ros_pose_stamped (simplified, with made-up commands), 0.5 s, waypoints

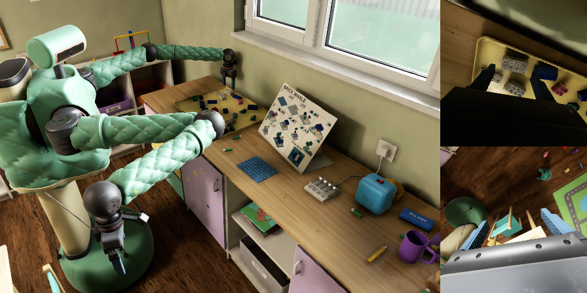R 259 -762 960, 0 0 -100, 0 -100 0, 110. L 926 568 786, 0 0 -100, 48 -88 0, 75. Camera 420 -1374 1712, 18 79 -58, 97 -24 -3
right_pose: {position: {x: 0.2591, y: -0.7623, z: 0.9597}, orientation: {x: -1.000, y: 0.000, z: 0.001, w: 0.000}}
right_gripper: {position: 0.1100}
left_pose: {position: {x: 0.9265, y: 0.5682, z: 0.7858}, orientation: {x: -0.969, y: -0.247, z: 0.001, w: 0.001}}
left_gripper: {position: 0.0750}

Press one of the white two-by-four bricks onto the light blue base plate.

right_pose: {position: {x: 0.2587, y: -0.7622, z: 0.9598}, orientation: {x: -1.000, y: -0.001, z: 0.001, w: 0.001}}
left_pose: {position: {x: 0.9269, y: 0.5669, z: 0.7768}, orientation: {x: -0.968, y: -0.249, z: 0.001, w: 0.001}}
